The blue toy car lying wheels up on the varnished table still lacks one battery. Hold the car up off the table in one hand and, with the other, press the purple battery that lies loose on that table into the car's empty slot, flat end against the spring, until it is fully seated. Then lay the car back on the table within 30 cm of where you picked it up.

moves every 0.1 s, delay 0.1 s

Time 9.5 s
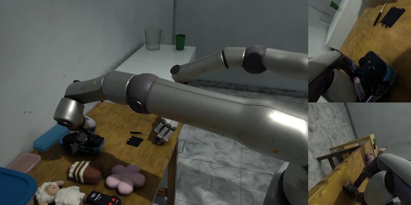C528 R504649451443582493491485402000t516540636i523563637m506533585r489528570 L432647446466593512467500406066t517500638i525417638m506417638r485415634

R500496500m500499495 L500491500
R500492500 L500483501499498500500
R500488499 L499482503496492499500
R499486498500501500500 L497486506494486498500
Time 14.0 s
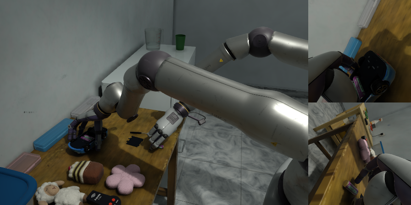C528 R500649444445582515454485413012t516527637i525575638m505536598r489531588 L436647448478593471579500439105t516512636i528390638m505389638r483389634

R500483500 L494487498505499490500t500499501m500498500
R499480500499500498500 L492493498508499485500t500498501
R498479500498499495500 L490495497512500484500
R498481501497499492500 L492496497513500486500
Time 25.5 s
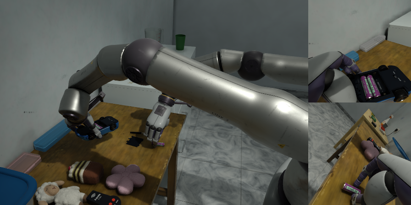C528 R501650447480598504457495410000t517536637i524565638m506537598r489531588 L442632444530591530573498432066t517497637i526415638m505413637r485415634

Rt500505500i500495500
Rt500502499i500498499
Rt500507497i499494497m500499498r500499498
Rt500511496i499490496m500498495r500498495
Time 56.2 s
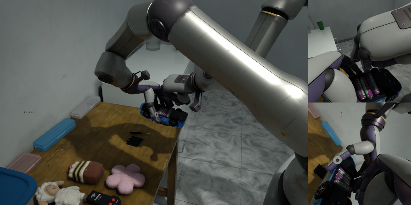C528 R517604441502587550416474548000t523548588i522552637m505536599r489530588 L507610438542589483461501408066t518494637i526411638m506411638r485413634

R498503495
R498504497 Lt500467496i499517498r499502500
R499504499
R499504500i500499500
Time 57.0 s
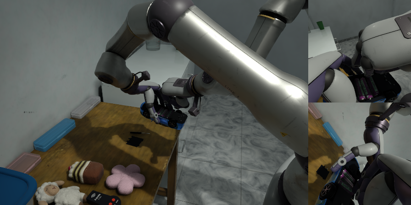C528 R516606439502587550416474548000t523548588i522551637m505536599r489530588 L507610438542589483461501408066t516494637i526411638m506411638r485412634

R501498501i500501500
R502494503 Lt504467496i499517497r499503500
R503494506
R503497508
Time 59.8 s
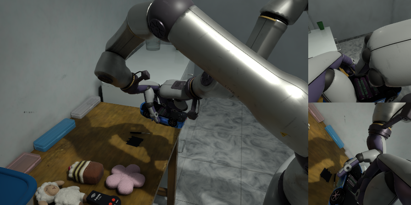C528 R514607434502587550416474548000t523548588i522551637m505536599r489530588 L507610438542589483461501408066t516493637i526411638m505411638r485412634

R500502501 Lt503467496i500517498r499503499
R502495504i500501500 Li500517498r499503499
R504489508 Li500517498r499503499
R507486512 Li500517498r499503500
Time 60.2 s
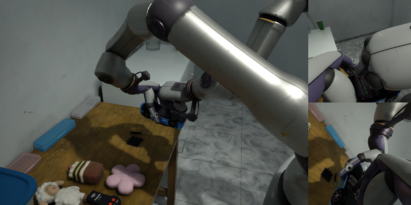C528 R514606435502587550416474548000t523548588i522552637m506536599r489530588 L507610438542589483461501408066t517493637i526411638m505411638r485412633

R509488514 Li500517498r499503500
R508490514 Li500517498r499503500
R506493512 Li500517498r499503500
R504497507 Li500517498r499503500
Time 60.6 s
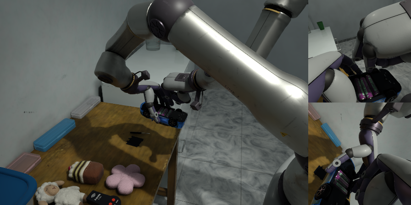C528 R517601440502587550416474548000t523548588i522552637m505536599r489530588 L507610438542589483461501408066t517493637i526411638m505411638r485412634

R502499503 Li500517498r499503500
Li500517498r499503499
Li500517498r499503499
R500498500 Li500517498r499503499
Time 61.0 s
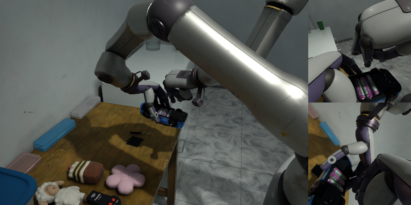C528 R518601442502587550416474548000t523548588i522552637m505536599r489530588 L507610438542589483461501408066t517493637i526411638m505411638r485412634

R502491499 Li500517498r499503500
R506484498 Lt502467496i500517498r499503500
R518483494 L497501501500498500500i500517498r499503500
R530485489 L493503503500495499500i500517498r499503500
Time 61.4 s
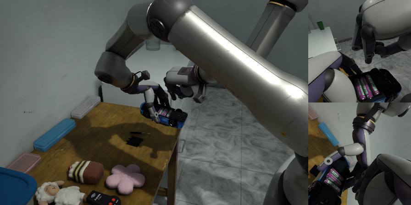C528 R519597441502587550416474548000t523548588i522552637m505536599r489530588 L507610438542589483461501408066t517493637i526411638m505411638r485412634

R537489487 L485506505500489499500i500517498r499503500
R538493486 L478509508500484499500i500517498r499503500
R531495489 L475510509501483499500i500517498r499503499
R522497492 L475510509501483498500i500517498r499503499
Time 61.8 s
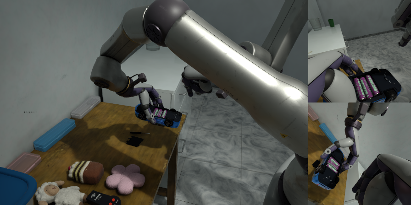C528 R534592436501586550416474547000t523548588i522552637m506536599r489530588 L501613440546588489475501403066t517493637i526411638m505411638r485412634

R512499496 L475510509501482498500i500517498r499503499
R505500499 L475510509501482499500i500517498r499503500
L475511509501482499500i500517498r499503500
L475511509501483498500i500517498r499503500
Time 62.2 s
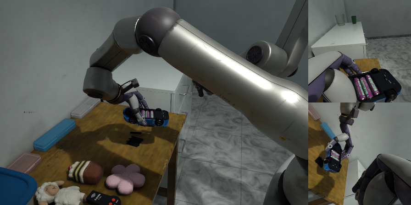C528 R540591434501587550416474548000t523548588i522552637m505536599r489530588 L490617445549587503501503400066t517493637i526411638m505411638r485412633

L475511509501483498500i500517498r499503500
L475510508501482499500i500517498r499503500
L475510509501482499500i500517498r499503500
L475510509501483498500i500517498r499503499
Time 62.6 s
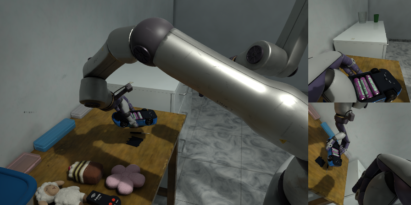C528 R540591434502587550416474548000t523548588i522552637m506536599r489530588 L479622450549586517528504404066t517493637i526411638m505411638r485412634

L475511508501482498500i500517498r499503499
L475511508501482498500i500517498r499503499
L476510508501483499500i500517498r499503500
L476511508501482499500i500517498r499503500
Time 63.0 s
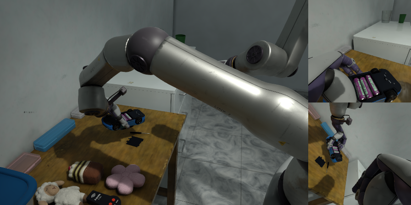C528 R540591434502587550416474548000t523548588i522552637m505536599r489530588 L468627454545584531552503415066t517493637i526411638m506411638r485412633

L476511508502482498500i500517498r499503500
L477512508502484498500i500517498r499503500
L484518506501488499500i500517498r499503500
L491523503501493500500i500517498r499503499
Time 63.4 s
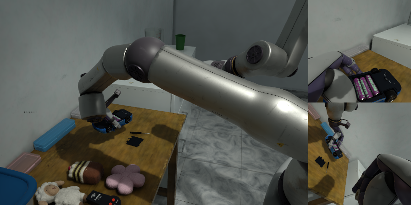C528 R540591434502587550416474548000t523548588i522552637m505536599r489530588 L457632458538581544572503431066t517493637i526411638m506411638r485412634

L496523501i500517498r499503499
L499516500i500517498r499503499
L500508500i500517498r499503500
L500503500500499500500i500517498r498503500
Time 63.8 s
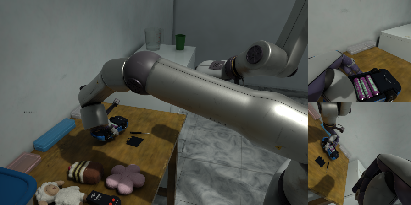C528 R540591434502587550416474548000t523548588i522552637m505536599r489530588 L455641459536581546576504436066t517493637i526411638m506411638r485412633

Li500517498r498503500
Li500517498r498503500
Li500517498r498503500
L500501500i500517498r498503500
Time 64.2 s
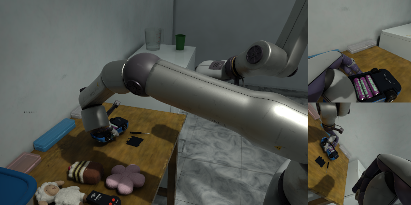C528 R540591434502587550416474548000t523548588i522552637m505536599r489530588 L455642459535581547577504436066t517493637i526411638m506411638r485412634

L500504500i500517498r498503499
L500505500i500517498r498503499
L500505500i500517498r498503499
L500506500i500517498r498503500
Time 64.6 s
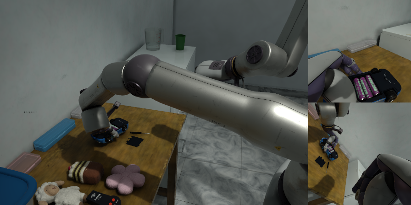C528 R540591434502587550416474548000t523548588i522552637m506536599r489530588 L455643459535581547577504436066t517493637i526411638m505411638r485412633

L500506499i500517498r498503500
L500505500i500517498r498503500
L500499500t501467496i500517498r498503500
Li500517498r498503500
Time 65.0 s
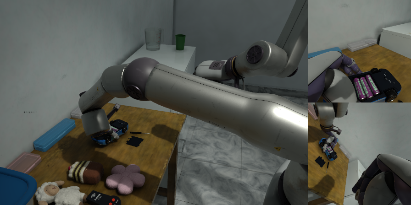C528 R540591434502587550416474548000t523548588i522552637m506536599r489530588 L455645459535581547577503436066t518493637i526410638m505411638r485413634

Li500517498r498503500
Li500517498r498503499
Li500517498r498503499
Li500517498r498503499
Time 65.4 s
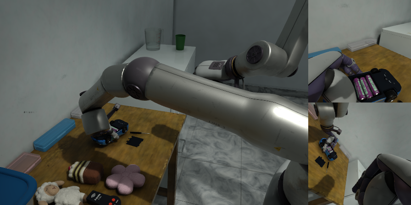C528 R540591434502587550416474548000t523548588i522552637m505536599r489530588 L455645459535581547577503436066t517493637i526411638m506411638r485412634

L500500500t501469496i500516497r499503500
Lt500485499i500508499m500505499r499501500
Lt501500500i500499500m500499500r500500501
Lt500501500r500499500
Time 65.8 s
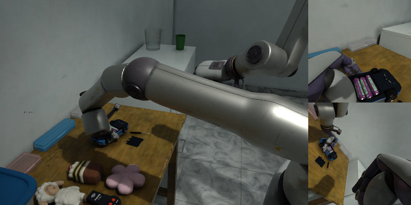C528 R540591434502587550416474548000t523548588i522552637m505536599r489530588 L455645459535581547577504436068t517494637i526410638m506410638r485412634

Lt500501500i500498500m500498500r500498500
Lt500501500i500498500m500498500r500497499
Lt500503500i500497500m500497500r500496500
Lt500509500i501489500m500489500r499487500
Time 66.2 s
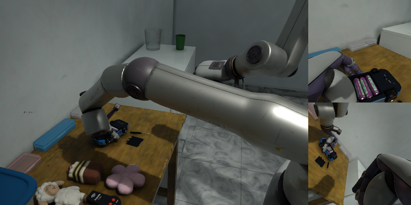C528 R540591434502587550416474548000t523548588i522552637m506536599r489530588 L455645459535581547577504436073t517496637i526407638m506408638r485409633

Lt500512500i501486500m500484500r498483500
Lt500507500i501488500r499487500
Lt500501500r499493500
hold
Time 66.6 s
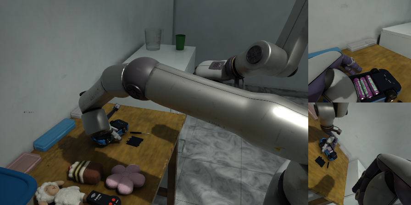C528 R540591434502587550416474548000t523548588i522552637m505536599r489530588 L455645459535581547577504436096t517505637i528393638m506392638r483392634

hold
hold
L500490500
L501478500
L503465497
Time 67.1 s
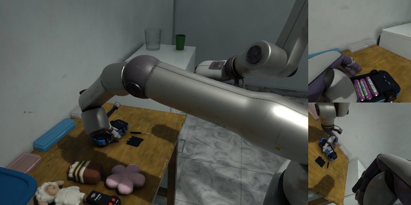C528 R540591434502587550416474548000t523548588i522552637m505536599r489530588 L455642459535581547577504436096t517505637i528392638m506392638r483392634

L506457493
L511453489
L514457486
L513465487
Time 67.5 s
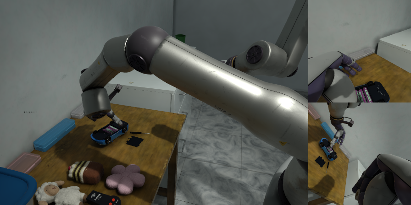C528 R540591434502587550416474548000t523548588i522552637m506536599r489530588 L459623456535581547577504437096t517505637i528392638m505392638r483392634

L510476490
L505488495
hold
L501500500
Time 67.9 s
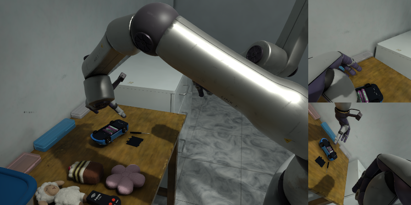C528 R540591434502587550416474548000t523548588i522552637m505536599r489530588 L462615452535581547577504436096t517505637i528392638m505392638r483392634

hold
hold
hold
hold
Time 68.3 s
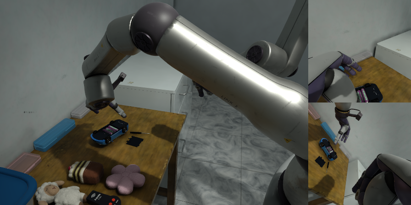C528 R540591434502587550416474548000t523548588i522552637m505536599r489530588 L462615452535581547577504436096t517505637i528392638m506392638r483392634

hold
hold
hold
hold
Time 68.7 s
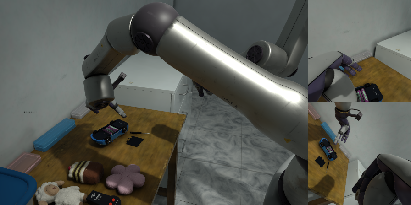C528 R540591434502587550416474548000t523548588i522552637m505536599r489530588 L462615452535581547577504436096t517505637i528392638m505392638r483392634

done
